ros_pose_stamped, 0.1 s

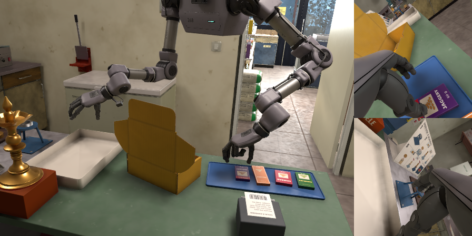R 546 -252 146, 12 -47 -87, 95 -22 24, 96, tips 15 -12 123, 26 105 124, 5 106 125, -16 106 122, -40 102 103. L 246 362 73, 2 -4 -100, -61 79 -4, 66, tips 15 -6 125, 24 -87 125, 5 -88 126, -11 -40 66, -27 -38 59. Base. Camera 1124 887 607, -67 -66 -35, -71 71 3
right_pose: {position: {x: 0.5464, y: -0.2521, z: 0.1463}, orientation: {x: 0.773, y: 0.582, z: -0.099, w: 0.232}}
right_gripper: {position: 0.0960}
right_thumb: {thumb_x: 0.0150, thumb_y: -0.0120, thumb_z: 0.1231}
right_index: {index_x: 0.0259, index_y: 0.1054, index_z: 0.1244}
right_middle: {middle_x: 0.0050, middle_y: 0.1063, middle_z: 0.1253}
right_ring: {ring_x: -0.0161, ring_y: 0.1062, ring_z: 0.1217}
right_little: {little_x: -0.0397, little_y: 0.1020, little_z: 0.1032}
left_pose: {position: {x: 0.2465, y: 0.3621, z: 0.0733}, orientation: {x: -0.323, y: 0.946, z: -0.021, w: 0.005}}
left_gripper: {position: 0.0662}
left_thumb: {thumb_x: 0.0150, thumb_y: -0.0063, thumb_z: 0.1246}
left_index: {index_x: 0.0242, index_y: -0.0873, index_z: 0.1254}
left_middle: {middle_x: 0.0050, middle_y: -0.0877, middle_z: 0.1257}
left_ring: {ring_x: -0.0113, ring_y: -0.0400, ring_z: 0.0658}
left_little: {little_x: -0.0271, little_y: -0.0378, little_z: 0.0591}
base: {forward: 0.0000, left: 0.0000, turn_left: 0.000}

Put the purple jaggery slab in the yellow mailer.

right_pose: {position: {x: 0.5465, y: -0.2520, z: 0.1464}, orientation: {x: 0.773, y: 0.582, z: -0.098, w: 0.232}}
left_pose: {position: {x: 0.2417, y: 0.3613, z: 0.0747}, orientation: {x: -0.318, y: 0.948, z: -0.003, w: 0.002}}
left_gripper: {position: 0.0666}
left_thumb: {thumb_x: 0.0152, thumb_y: -0.0069, thumb_z: 0.1246}
left_index: {index_x: 0.0241, index_y: -0.0875, index_z: 0.1254}
left_middle: {middle_x: 0.0050, middle_y: -0.0879, middle_z: 0.1257}
left_ring: {ring_x: -0.0113, ring_y: -0.0399, ring_z: 0.0659}
left_little: {little_x: -0.0271, little_y: -0.0378, little_z: 0.0589}
base: {forward: 0.0000, left: -0.0002, turn_left: 0.000}
